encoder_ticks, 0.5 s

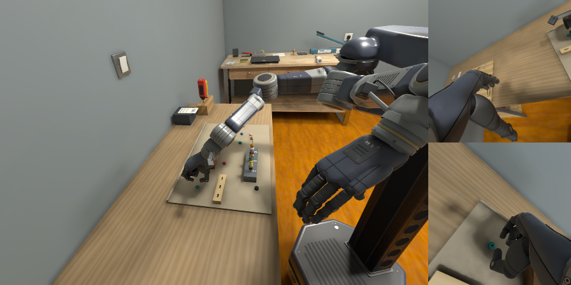R joints 17 81 -101 54 53 -61 73, 689 -142 839, -1 0 -100, 94 -35 -1, 12, tips 17 28 106, 17 66 108, 7 43 74, -10 40 66, -21 39 60. L joints -49 97 60 116 -75 -99 -63, 443 230 1087, 0 0 -100, -100 0 0, 96, tips 15 12 123, 21 -106 124, 4 -106 125, -13 -107 122, -28 -104 102. Torso joints 541. Base. Camera 669 457 1402, -9 -83 -55, -98 15 -8
2237,2973,904,2663,2652,1357,2876,12,17,28,106,17,66,108,7,43,74,-10,40,66,-21,39,60,1489,3147,2735,3373,1198,927,1329,96,15,12,123,21,-106,124,4,-106,125,-13,-107,122,-28,-104,102,541,0,0,2048

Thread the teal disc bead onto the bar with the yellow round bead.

2227,2955,900,2642,2636,1375,2882,12,17,28,106,17,66,108,7,43,74,-10,40,66,-21,39,60,1489,3147,2736,3373,1198,927,1328,96,15,12,123,21,-106,124,4,-106,125,-13,-107,122,-28,-104,102,541,0,0,2048
